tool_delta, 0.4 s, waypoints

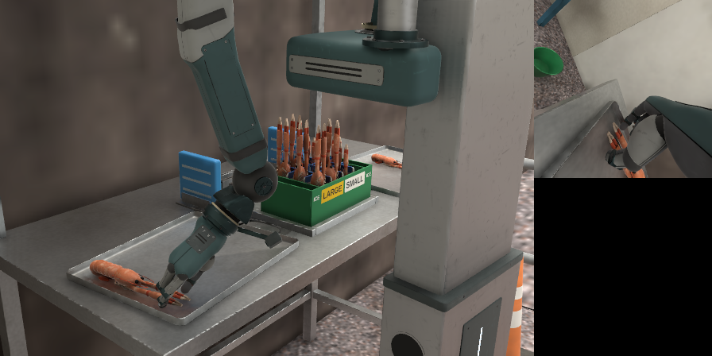R -153 498 867, -40 88 27, -55 0 -84, 25, tips 15 19 124, 15 75 125, 6 43 74. Base. Camera 522, 0 32 95, 100 0 0

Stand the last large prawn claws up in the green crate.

R502500504500500500493t500505500i500495500m500500500 B500500500
